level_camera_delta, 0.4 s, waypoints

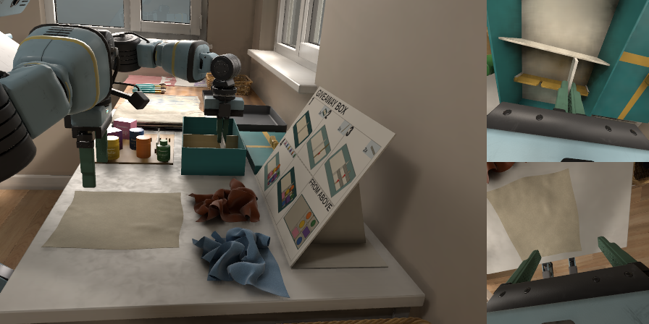R -249 294 701, 0 100 0, 14 0 -99, 110. L -37 368 1164, 0 100 0, 99 0 13, 3. Base. Camera 444, 3 35 94, 100 -7 0

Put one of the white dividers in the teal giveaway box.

R500500500 L500513500500501500497 B500500500
